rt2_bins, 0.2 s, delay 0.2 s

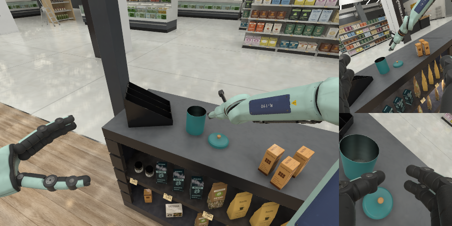R 613 -492 209, 74 -35 -58, -17 -92 34, 35, tips 0 -30 177, 15 28 179, -15 27 178. L 424 96 349, 19 -98 -7, -96 -17 -24, 152, tips 0 92 177, 15 -91 178, -15 -91 178. Camera 52 -29 685, 76 -27 -58, -34 -94 0

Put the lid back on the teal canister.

0 125 127 99 127 127 131 174 128 128 128 128 128 128 128 128 128 128 128 128 128 128 128 0 128 128 128 128 128 128 128 128 128
